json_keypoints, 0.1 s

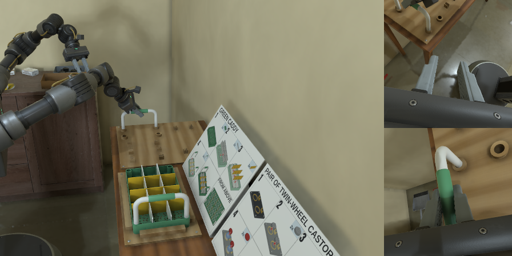R 712 91 896, 64 15 -76, -16 -93 -32, 18. L 493 288 1062, 20 -69 -69, -96 -27 0, 31. Base. Camera 290 -1487 1606, 36 82 -44, 92 -39 3
{"right": {"points": [635.3, 72.8, 986.3, 714.9, 108.2, 901.6, 708.9, 73.0, 889.6]}, "left": {"points": [469.2, 371.1, 1145.6, 468.4, 281.1, 1062.2, 517.7, 295.2, 1062.3]}, "base": [0.0, 0.0, 0.000]}

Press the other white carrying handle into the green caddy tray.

{"right": {"points": [635.5, 73.0, 995.1, 713.7, 100.2, 907.6, 710.5, 81.4, 901.2]}}
